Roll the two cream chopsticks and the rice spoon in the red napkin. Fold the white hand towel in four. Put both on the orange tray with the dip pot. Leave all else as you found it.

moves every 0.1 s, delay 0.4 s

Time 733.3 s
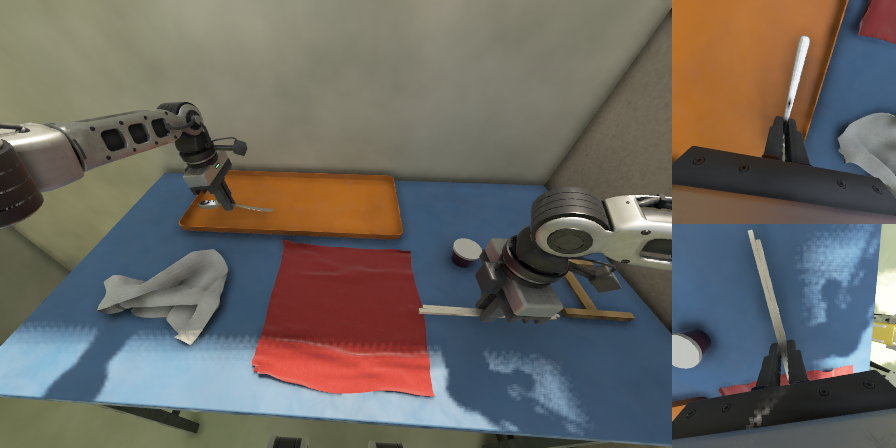C545 R557606300500600500494500400011e618532266 L434605366514599499493500400005e406537298

R452500520e457495535 L510500477
R452501520e455501529 L510501477e488495491
R452501520e455503525 L511501476
R452502520 L511500476
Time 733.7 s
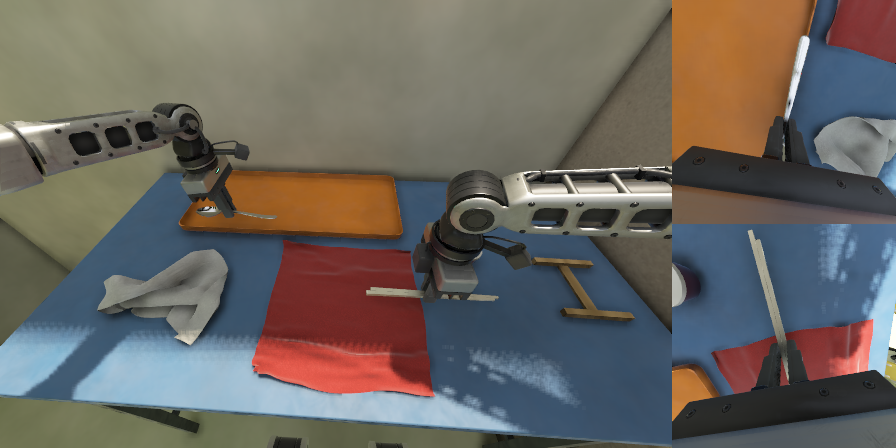C545 R537606308500600499494499400011e605533281 L438603357514599499494500400005e399535294

R454505519 L510501476
R464516515 L510500477
R477526509 L510500478
R490524504 L509500481
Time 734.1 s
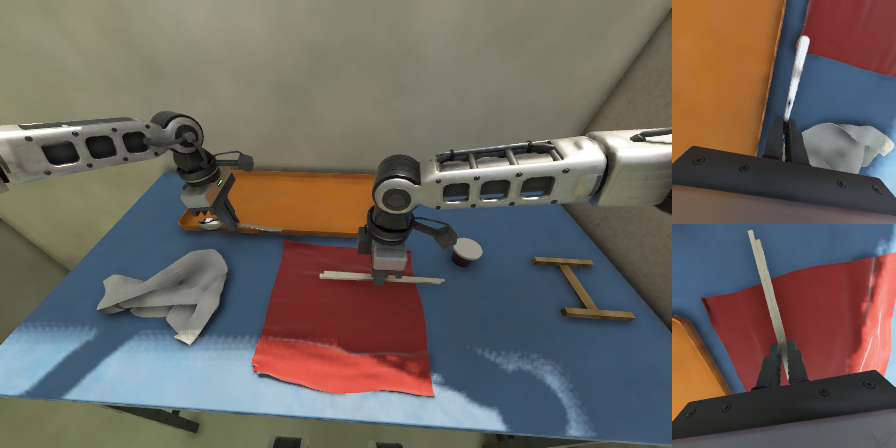C545 R513606318500600500494499400011e580533298 L443603345514599499494500400005e393532289

R498515502 L507500485
R500507501 L503500492
hold
hold
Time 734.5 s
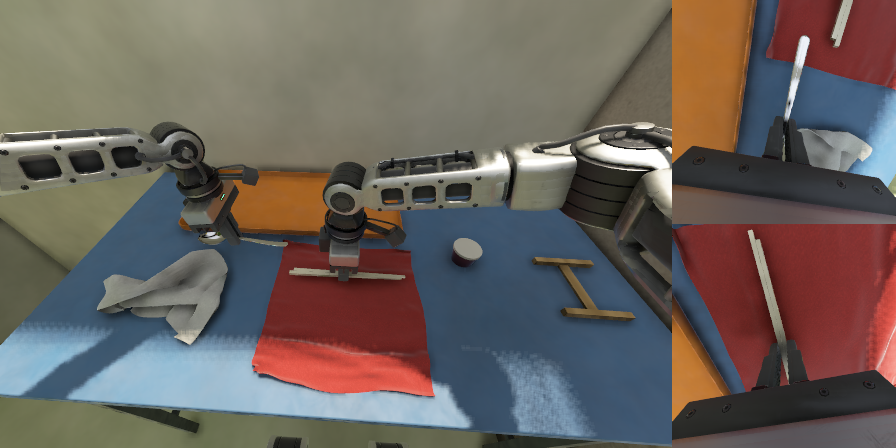C545 R502615322500600500494500400011e568539301 L447603335514599499494500400005e390532286

L500500500
hold
hold
hold
hold
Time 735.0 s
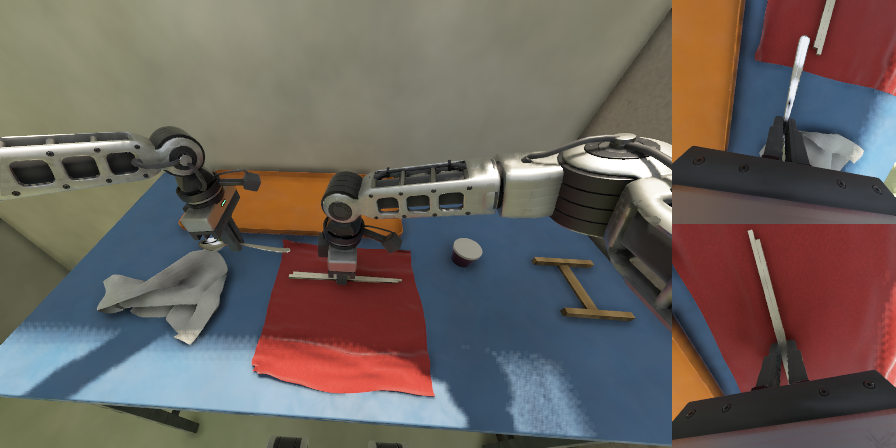C545 R502617322499600500494500400011e567541301 L448603333514599499494500400005e389532285

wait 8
R500499500500500500519
R500497500
R500493500
R502488500
R510480503
R521474507e519481497 L502500499
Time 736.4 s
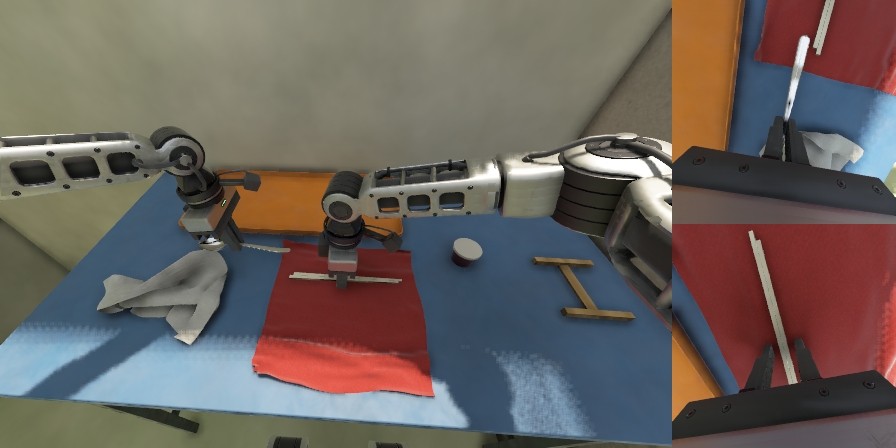C545 R502617322499600500494500400030e567540301 L448603333514599499493500400005e389532285

R533482511 L513501497
R543495514 L525501495
R548501516 L537501494e519497518
R548501516 L545501492
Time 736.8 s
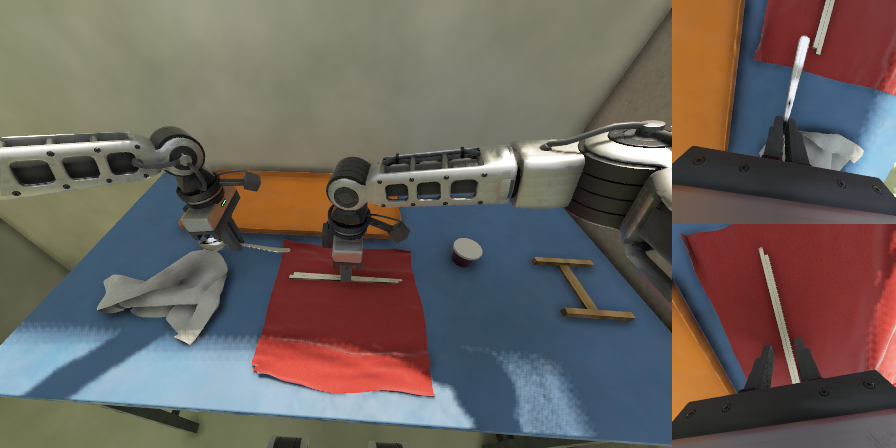C545 R505609323499600500494500400030e570537300 L448603333514599499494500400005e389532285

R547501516500500499500 L547502491
R546502516 L547503490
R539501513 L547502491
R530500510 L547502491
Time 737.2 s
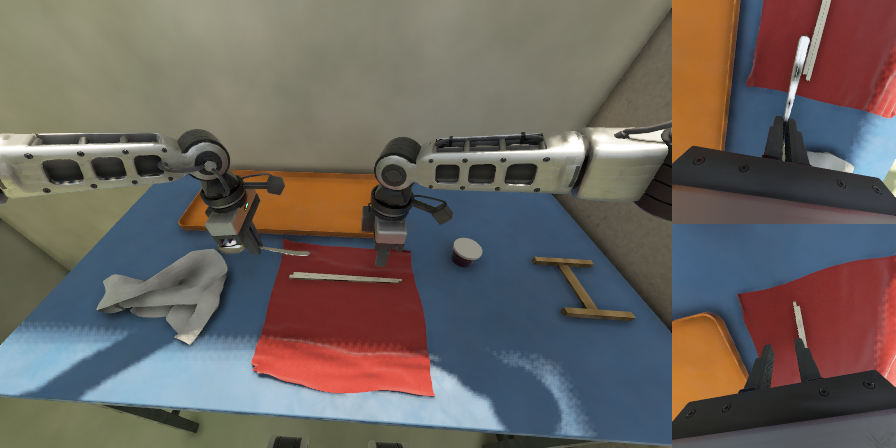C545 R524607330499600500494500400030e583534296 L460604331514599499493500400005e394532290

R516500506 L547504491
L545507491e539504515
L534514494e530505510
Re500496500 L521521496500500500500
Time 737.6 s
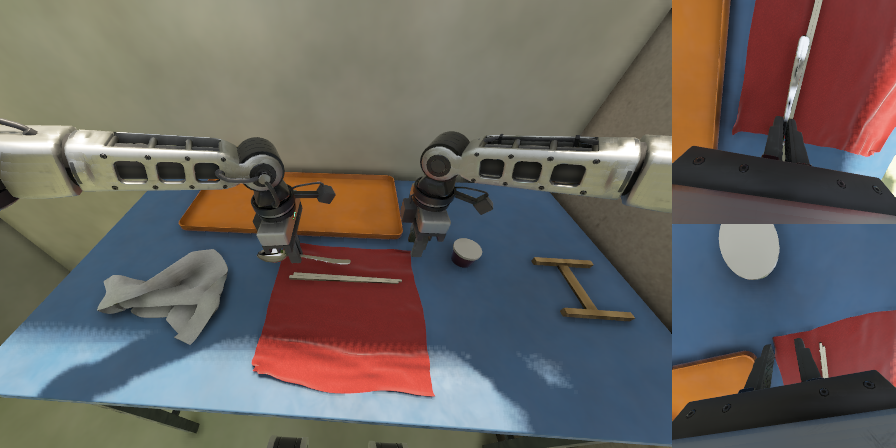C545 R544607336500600500494500400030e596534289 L484605326514599499494500400005e411534301

L509519498
L502511500
L500505500
L500502500
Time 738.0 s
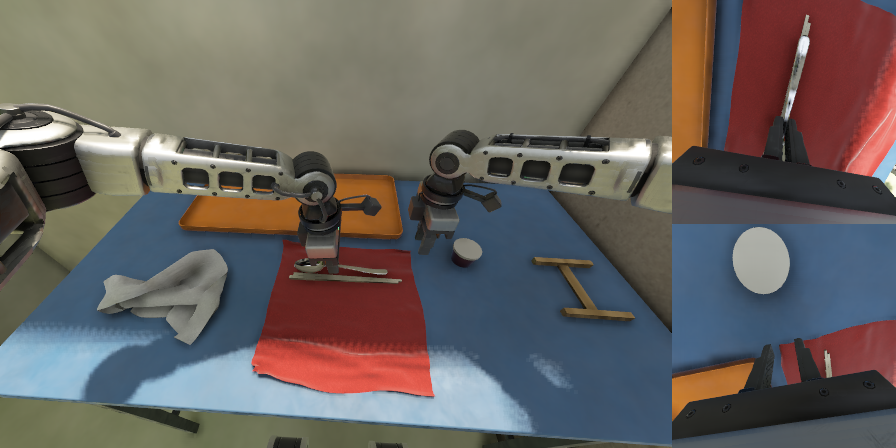C545 R545607337500600500494500400030e596534289 L498610323514599499494500400005e423535305

hold
hold
R500499500 L500499500500500500525
L500497500
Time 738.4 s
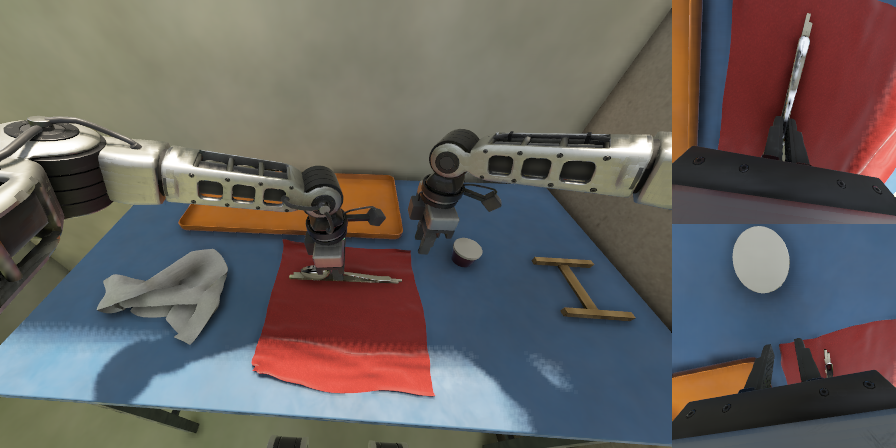C545 R545607337500600500494500400030e596533289 L500614323514599499494500400005e426538306

R497501501 L500492500
R494504501 L497487502
R491506502499500500500 L486484511500500502500
R490506503 L474485520499500504500
R490507503499500500500 L465493529499500505500
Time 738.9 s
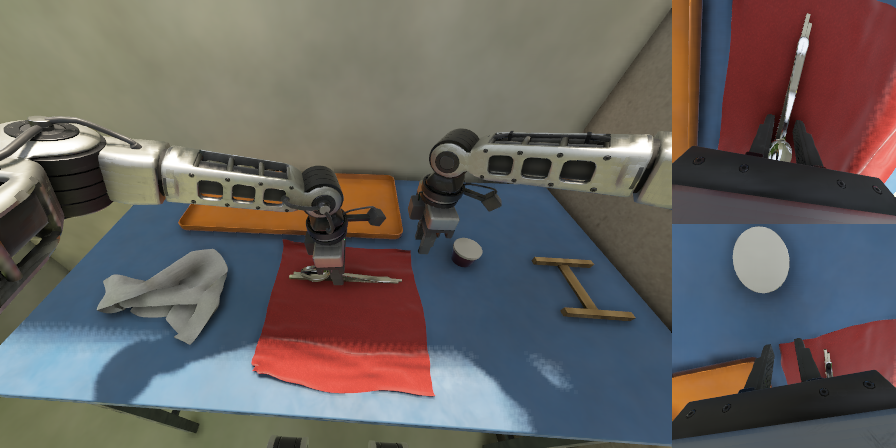C545 R545607337500600500494500400030e595533290 L500613323514599499494500400030e426538306

R491508502499500500500 L460503532499500506500
R493510501 L457509533499500506500
R496511501 L459511532499500506500
R498511501 L470516524500500505500
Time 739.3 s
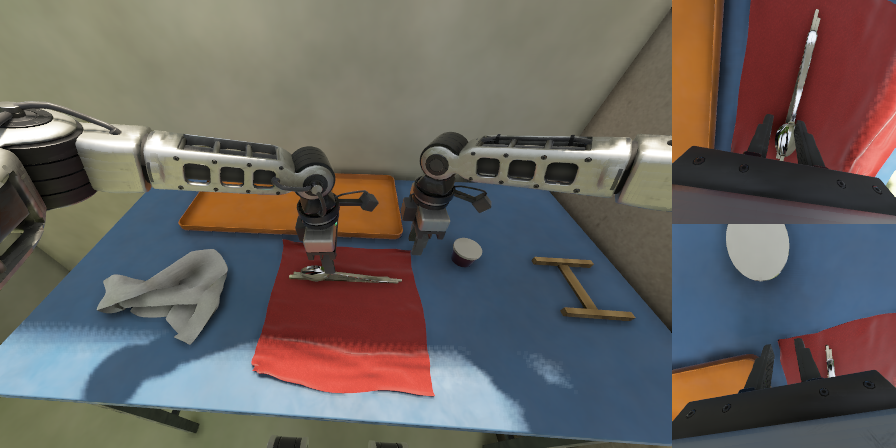C545 R541609338500600499494499400030e592535292 L492607329510599498494499400030e421534305

R500509500 L483520514
R500509500 L493518506
R500509500 L498513501
R500506500
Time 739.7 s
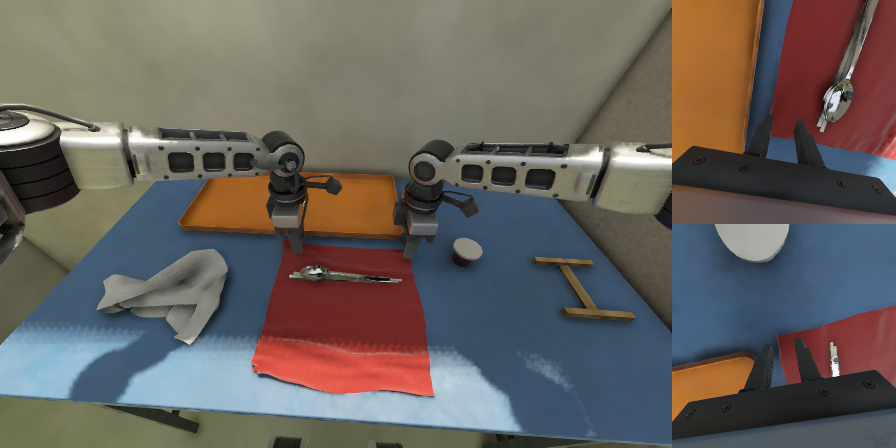C545 R538613338500600498494498400030e589537293 L476610342502600497494497400030e418535304

L501503499
R500502500
hold
R500502500499500500470 L500503499500500500470
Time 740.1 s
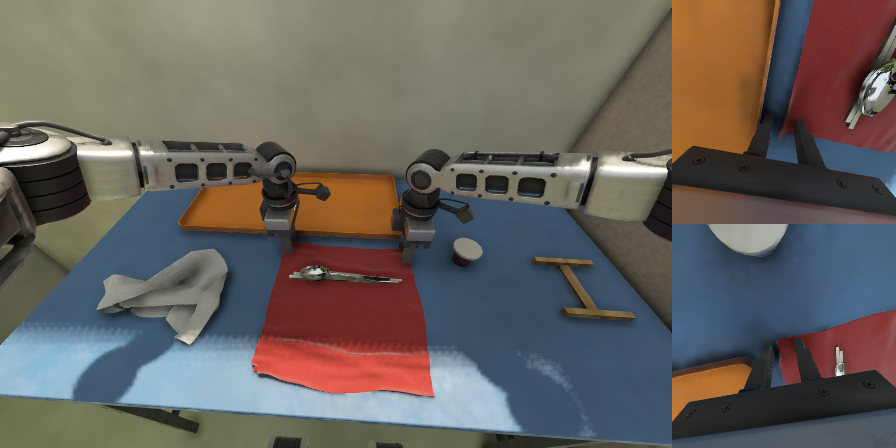C545 R538618338500600498494498400030e589539293 L471617346500600497494497400030e419539304

R500503500499501500500 L500503500500501500500
R500503500500502500500 L500504500500502500500
R501503500500502500500 L500504500500502500500
R501503500500502500500
R500503500500500500500 L500504499500499500500
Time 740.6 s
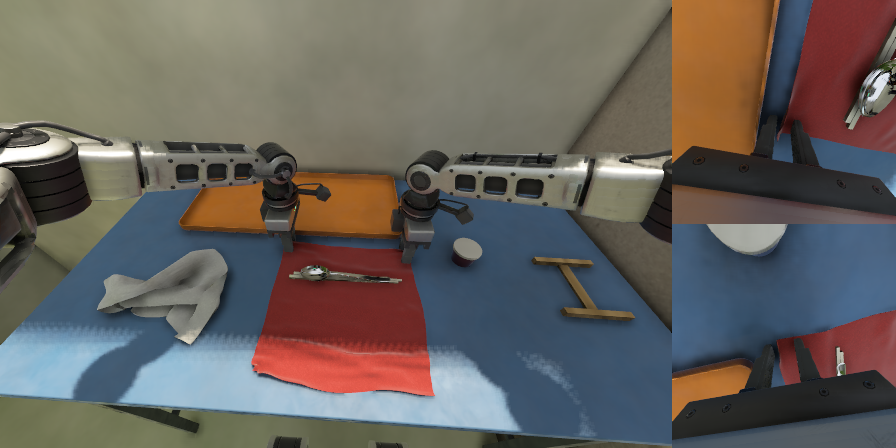C545 R538618339500600497493497400003e588540294 L471617346500600498493498400002e419539304

R500503500500497500500 L500504499500498500500
L500504500499498500500
hold
hold
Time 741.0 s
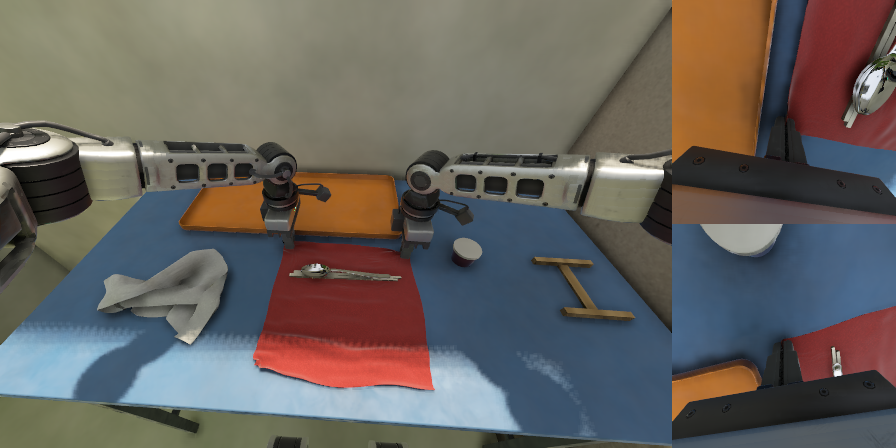C545 R538617339500600498491498400003e588540294 L471617346500600498492498400002e419539304

L500504499
hold
L500504499500500500500
R501502500 L500503499
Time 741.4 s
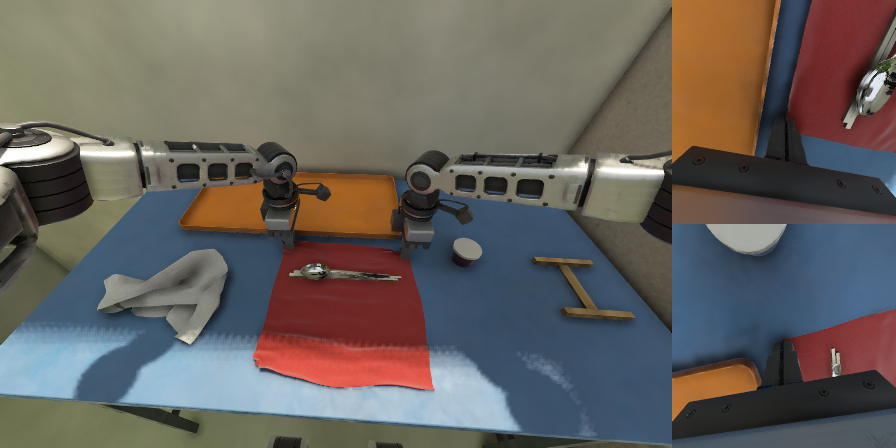C545 R538617339500600498493498400003e588540294 L471617346500600497494497400002e419539304

R501497499 L500498498
R500490496 L500491494
R499479486e511485495 L500479483
R499473474e516481492 L499473471
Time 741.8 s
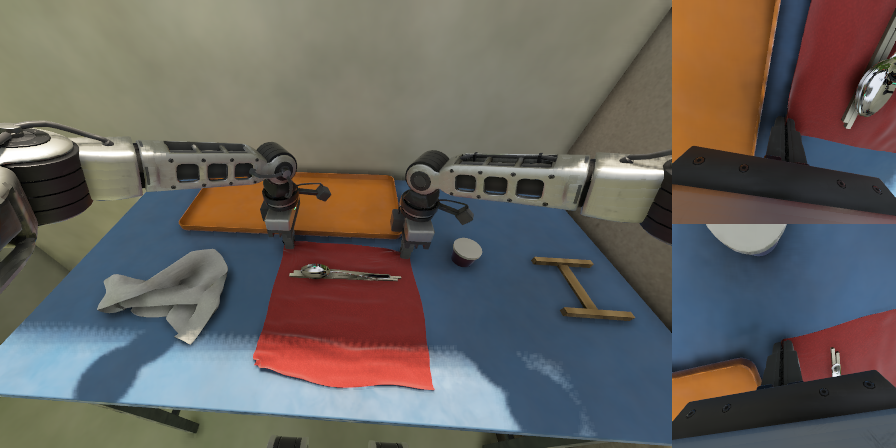C545 R538617339500600498493498400003e588540294 L471617346500600498494498400002e419539304

R498481466e517488490 L497481460
R498494463e516494490 L497494456
R498507467 L498507462e486498493
R498514475 L498514470
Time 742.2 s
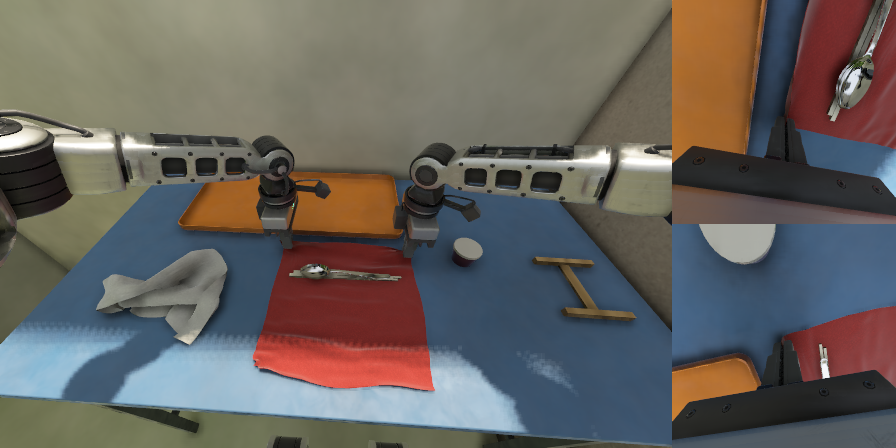C545 R538611334500600498493498400002e591536292 L471611340500600498494498400002e416536303

R499515484 L499515480
R500513490 L499513488
R500507495 L500507495
hold
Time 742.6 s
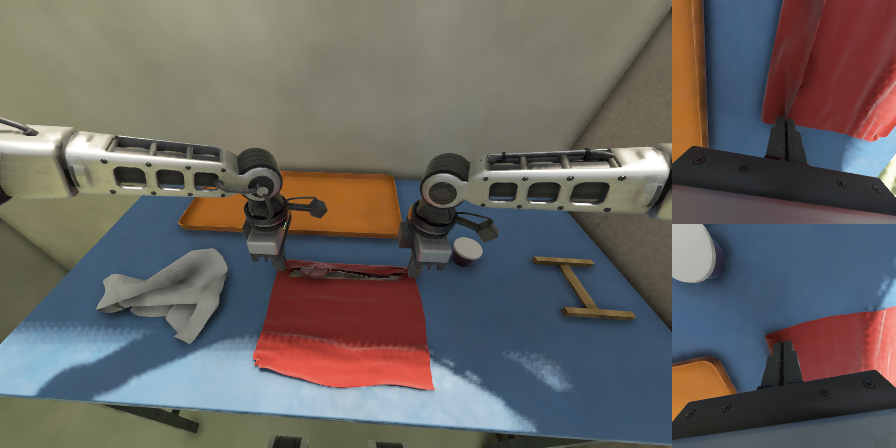C545 R537610319500600498493498400002e598533288 L470610323500600498494498400002e407532299

hold
hold
hold
R500499500500500500526 L500499500500500500528
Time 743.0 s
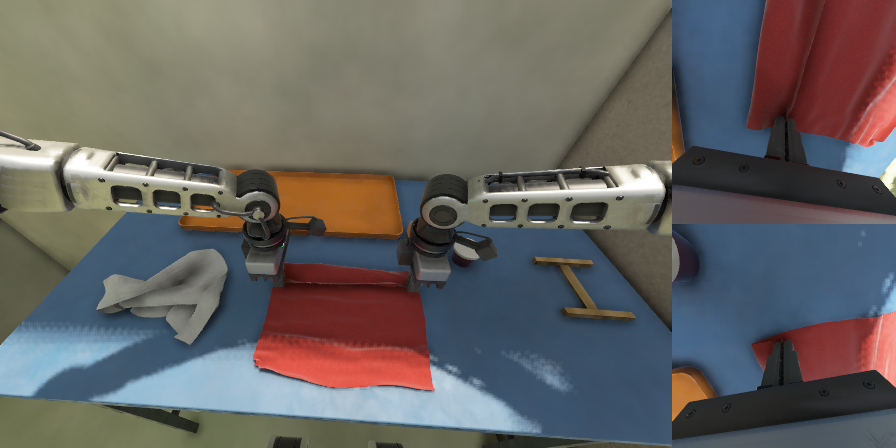C545 R537614315500600498493498400002e598535287 L470614319500600497494497400002e406534298

R500499499 L500499499
R499500494 L500500494
R499502488 L499502488
R499503481 L499502483
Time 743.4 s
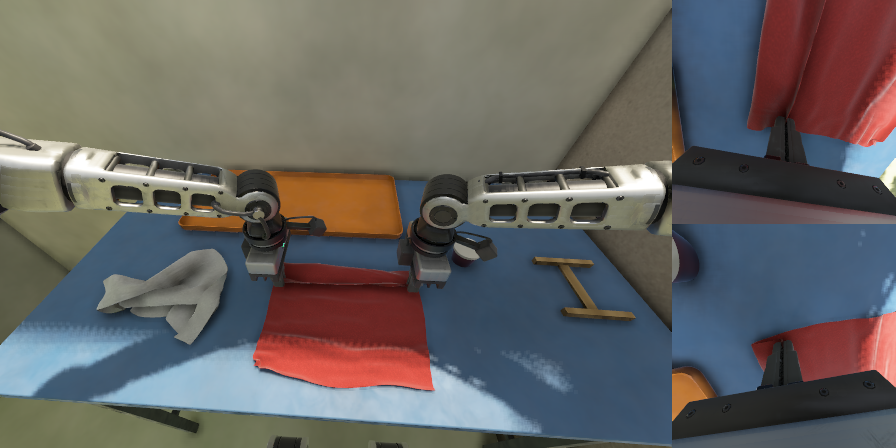C545 R537614315500600498493498400003e598536287 L470614319500600497494497400004e406534298

R499501475 L499501478
R498499469 L498500473501500500500
R497497463501500500500 L498498468
R497495458502500500500 L498495463501500500500
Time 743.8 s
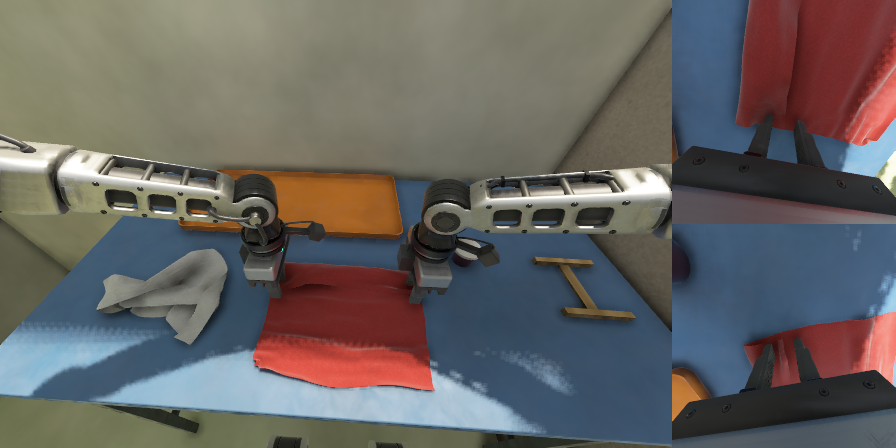C545 R536614311500600498493498400028e599536287 L470615315500600497494497400030e405534298

R498494455502500500500 L498494460502500500500
R498495454502500500500e501499498 L498494458503500500500
R497497456e497503501 L498497460502500500500
R497505468501499500500 L499506471
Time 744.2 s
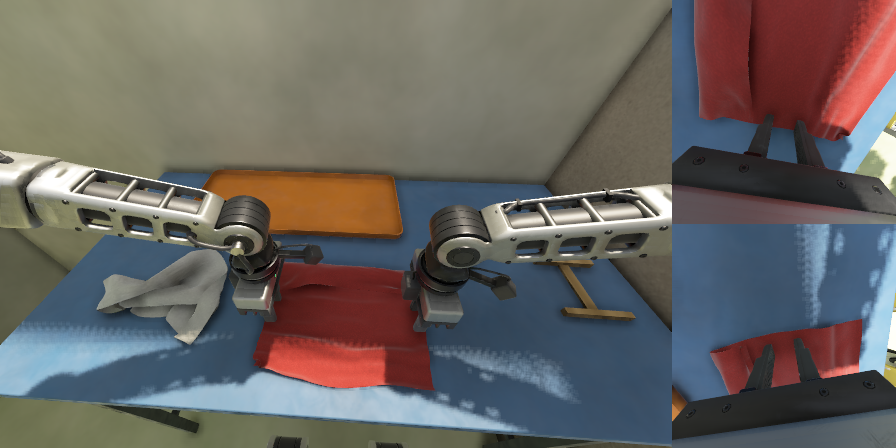C545 R535614297500600499493499400028e602536284 L469614302500600499494499400030e402535296

R499514481 L499514484500500500500
R500515492 L500515493
R500512498 L500512498
R500507500 L500507500
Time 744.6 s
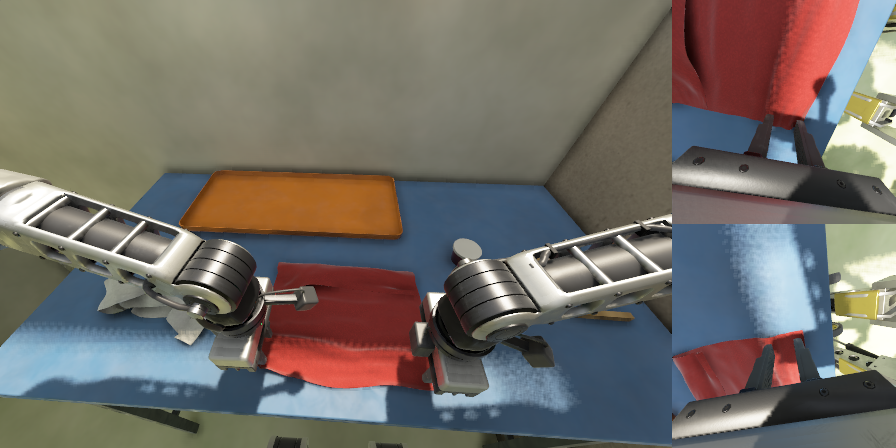C545 R534612278500600502493502400028e604537283 L468613285500600502494502400030e400536294

hold
hold
R500503501499501500472 L500502501499501500470
R500503501499502500500 L500502501500502500500
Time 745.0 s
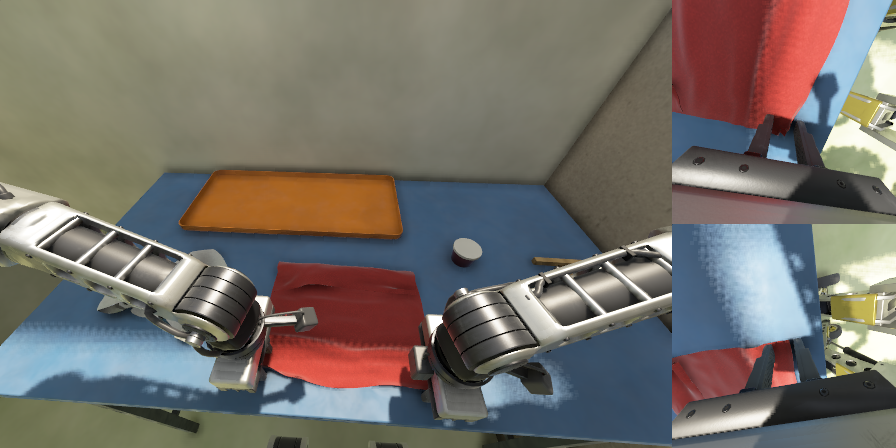C545 R534618274500600503494503400028e603542283 L468618282500600503494503400030e400540294

R500503500500503500500 L499502500500502500500
L499503500
R500503499499499500500
R500503499499497500500 L499503500499498500500e503498501
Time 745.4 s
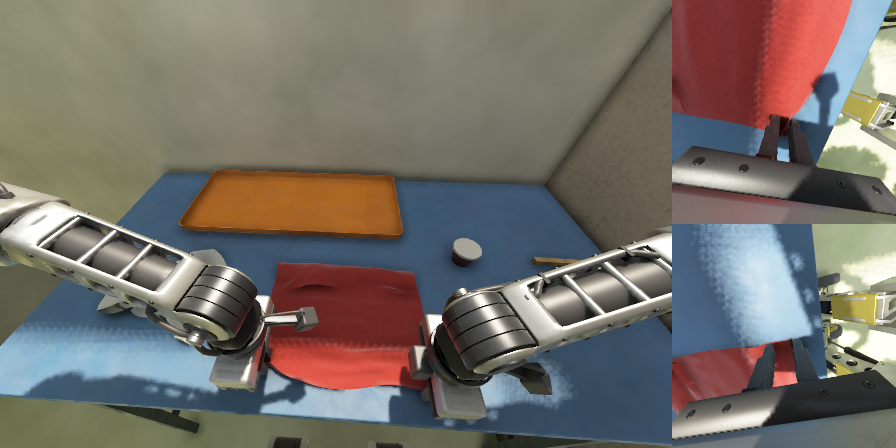C545 R534618275500600503493503400002e603543283 L468618282500600503492503400002e401540294

L499503500499497500500e502498501
R500503500 Le500500500
hold
hold
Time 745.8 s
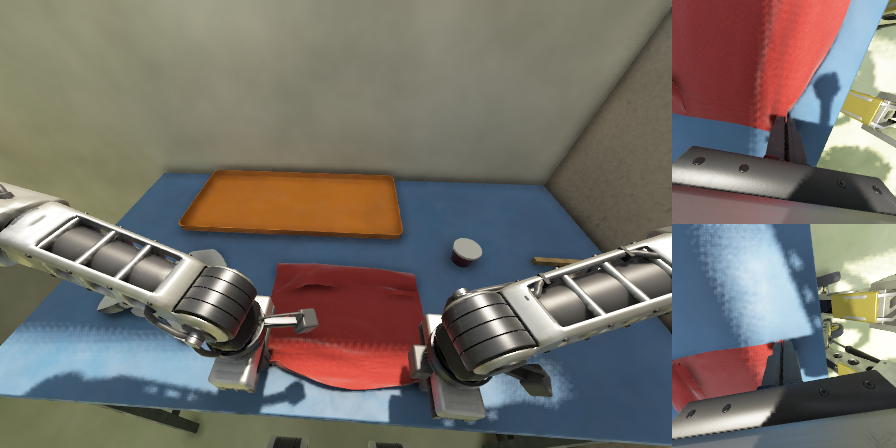C545 R534618274500600503493503400002e602543283 L468618282501600503492503400002e401539295

hold
R500497503 L499497503
R501491507 L500491506
R501481515 L500483514
R501474523 L501475522
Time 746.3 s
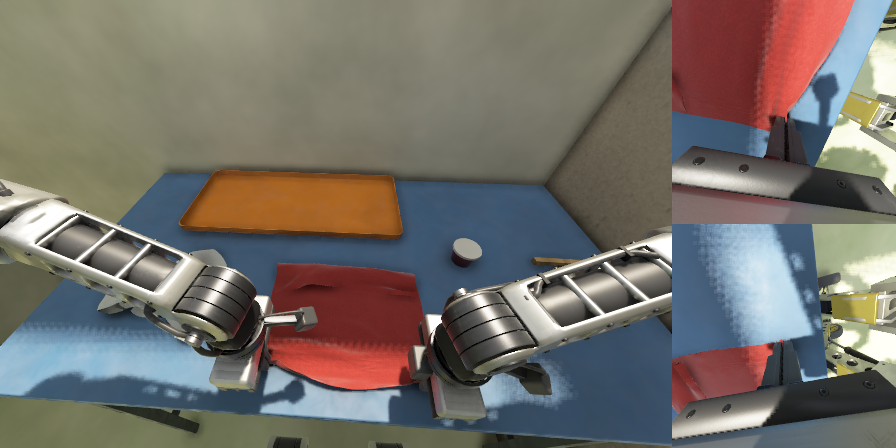C545 R534618274500600503493503400002e602543283 L468618282501600503494503400002e401539295

R502469530 L502469528
R503468535 L502468532
R503471539 L502471535
R502475542e496481502 L502475538
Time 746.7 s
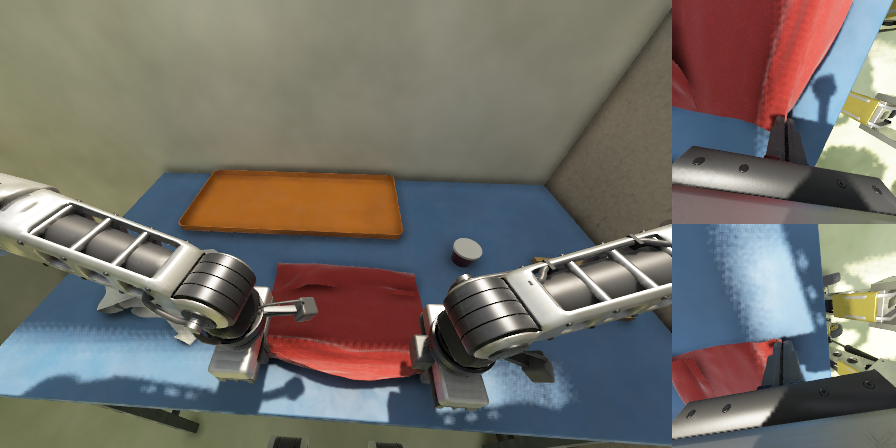C545 R534612279500600503493503400002e604537283 L468612286501600502494502400002e399534294

R502480545 L502480540
R502485547 L502485542
R503493548 L503493543
R503500549 L503499544
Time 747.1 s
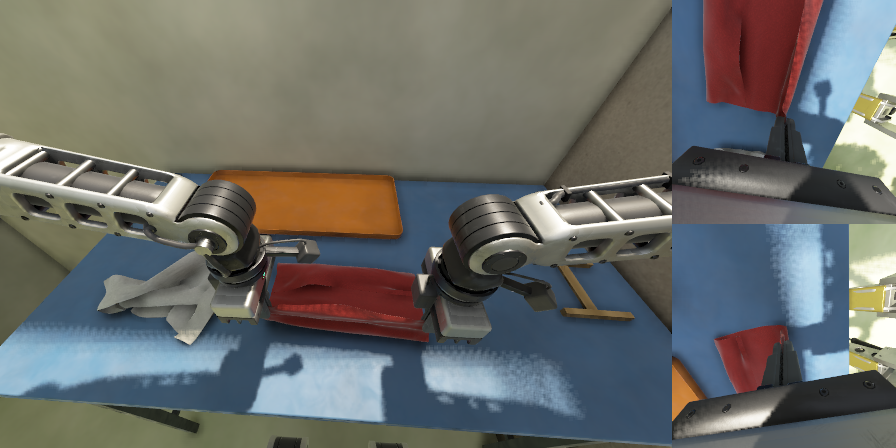C545 R535599295500600502493502400002e605528282 L469599301501600502494502400002e399526294

R503508548 L502507543
R503513546 L502513542e519504511
R503516542e482507513 L502517538e518506510
R502517537 L502517533e516512509
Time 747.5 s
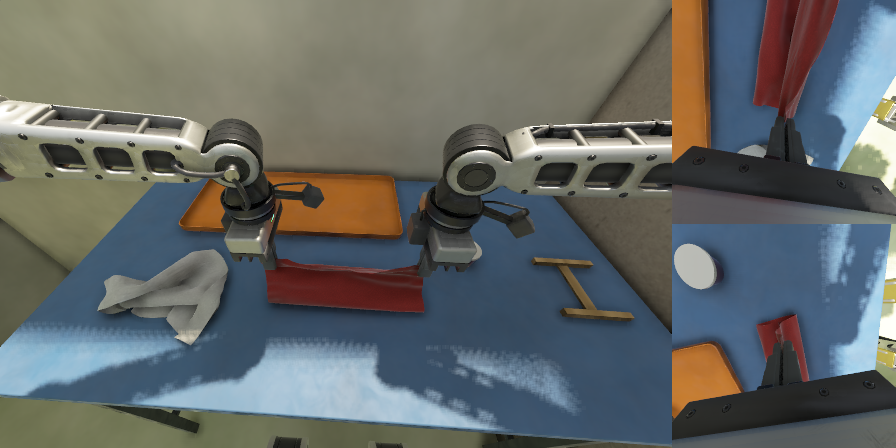C545 R536593313500600502494502400002e602526284 L470593317500600502494502400002e402525295

R501517528 L501516526e515511508
R501518522 L501516520
R502517519 L501516517
R501516518 L501516516
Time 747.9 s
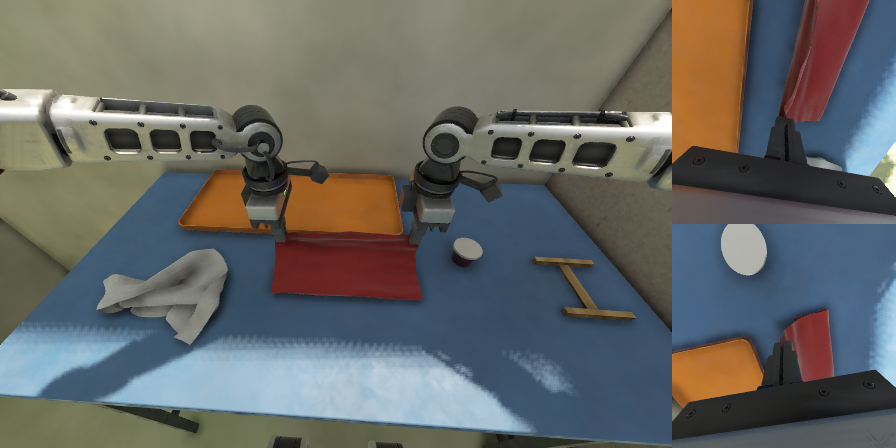C545 R538598336500600502494502400002e592529291 L471599337500600502494502400002e411529301

R501514515 L500514514
R501511512 L500511510
R500506506 L500505505
hold
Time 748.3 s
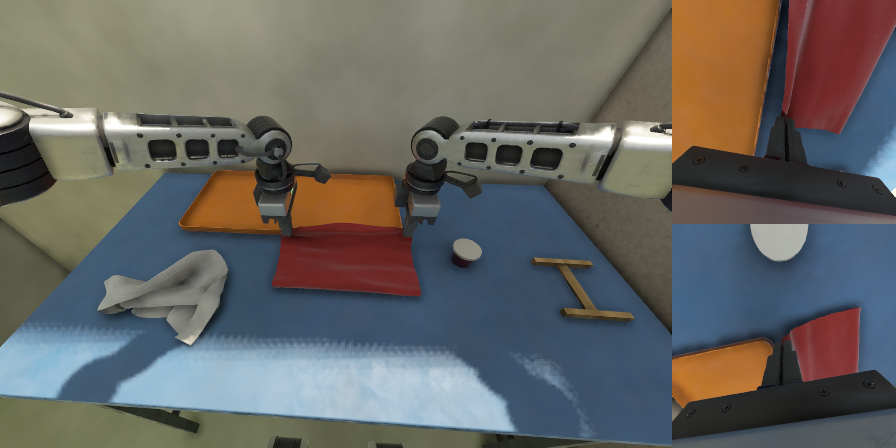C545 R538606345500600502493502400002e587535295 L472606346500600502494502400002e417533303

L500500500
hold
hold
hold
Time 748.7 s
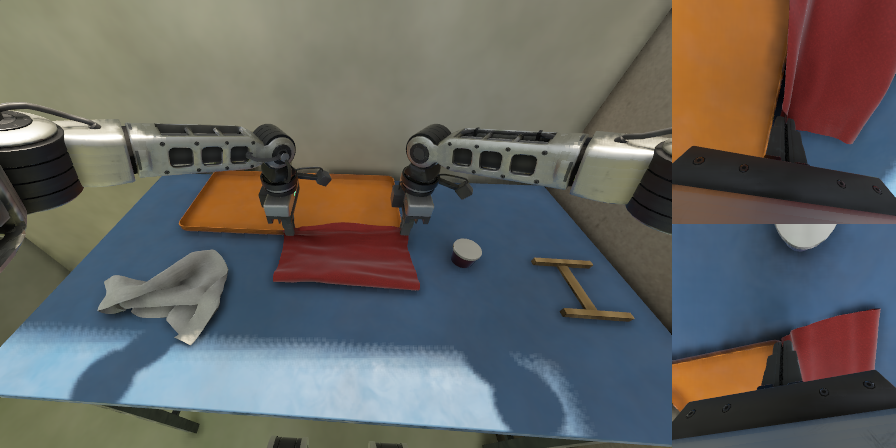C545 R539610350500600502494502400002e584537295 L472610350500600502494502400002e419535304

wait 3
R500499500500500500540 L500499500500500500540
R500498501500500500540 L500498501500500500540
R500496504500500500540 L501496504500500500540
R500494502500500500525 L501494503500500500522
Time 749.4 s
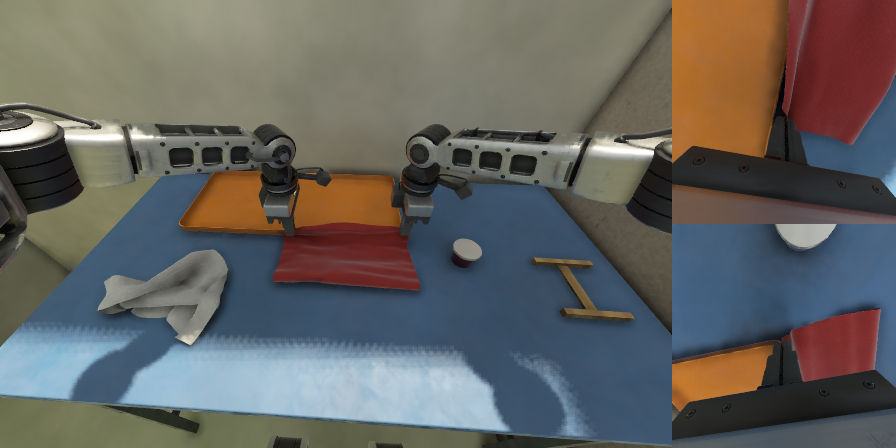C545 R539610350500600503494503400002e585537296 L472610350500600502494502400002e419535304

R500493481499500500500 L499493485
R500493458 L496493463499500501500
R499493448499500500500e528490485 L495493452
R499497448498500500500e524491486 L496497453499500500500
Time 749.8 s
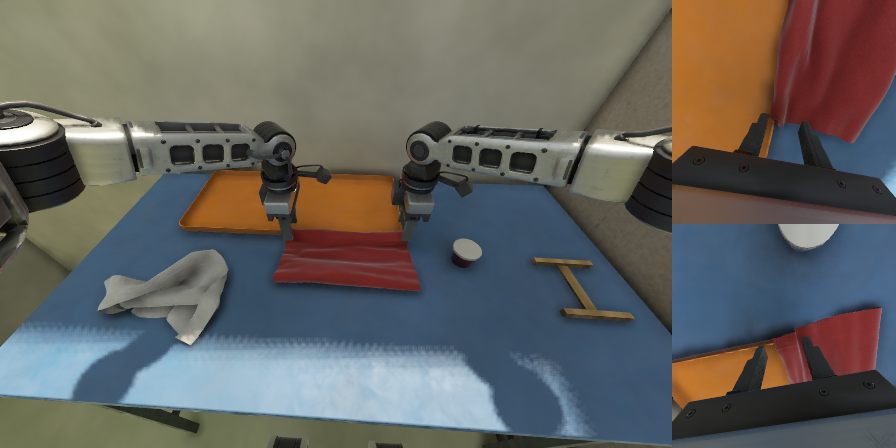C545 R539608350500600503493503400065e584536296 L472608351500600502494502400064e419535304

R499510456 L497512464498500500500
R499523466 L498525476
R499525482 L499526488
R500521494499500500500 L499520496
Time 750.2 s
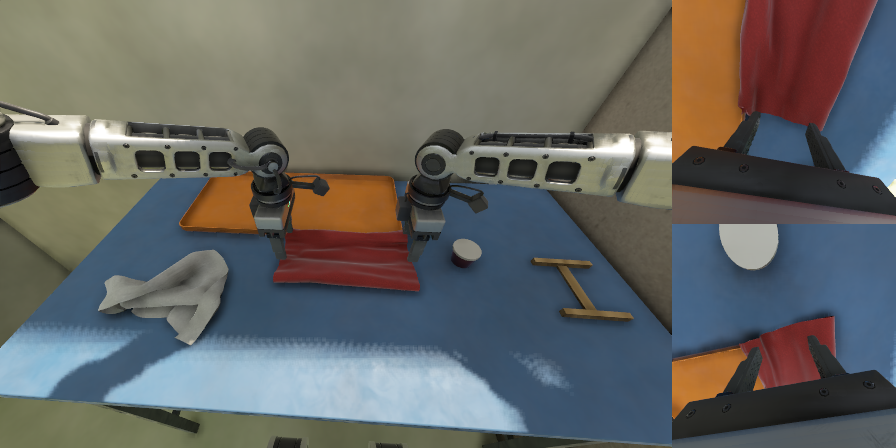C545 R538606330500600501494501400065e595532290 L470606333500600502494502400064e409531300

R500516500 L500514500
R500512500 L501510500
R500506500 L500506500
R500502500
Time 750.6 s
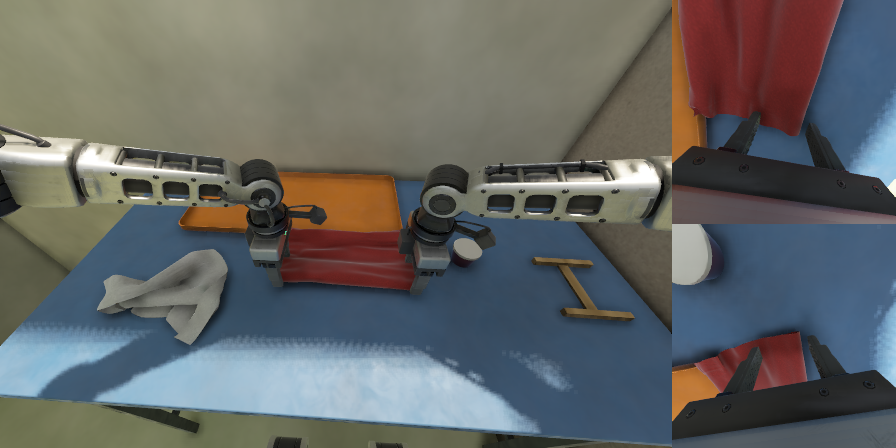C545 R538614321500600500493500400065e598535288 L470615326500600500494500400064e407535299

hold
hold
R500502500499501500460 L500503499499501500460
R499502500499502500460 L501503499499502500460
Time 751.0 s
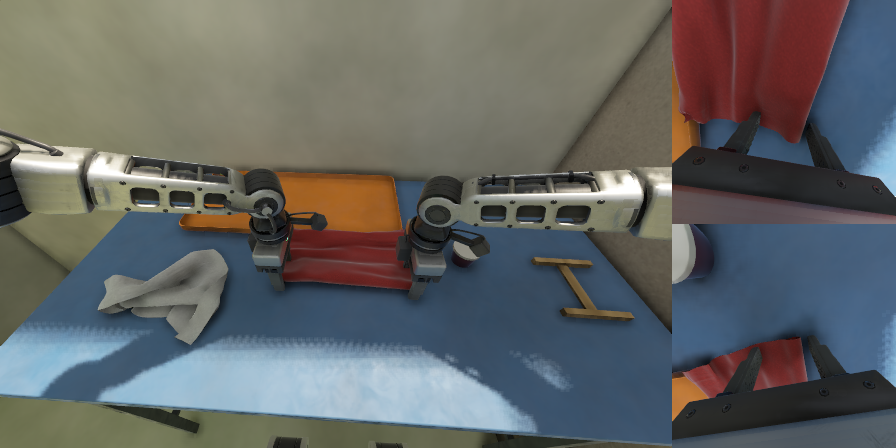C545 R538618321500600501493501400065e597538288 L470618326500600501494501400064e408537299

R498502500499502500460 L501503499499502500460
R499502499499502500490 L501503499499502500490
R499502499499499500491 L501504499499499500494
R498502500499497500491 L501504499499497500494
R499502500500498500495
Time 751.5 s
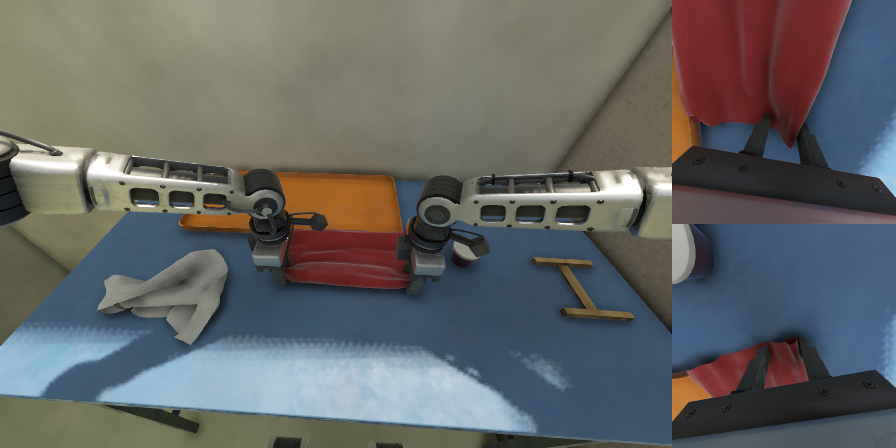C545 R538618321500600501492501400027e597538288 L470617326500600501492501400024e408537299

R500502500500499500500
R500502500
hold
hold
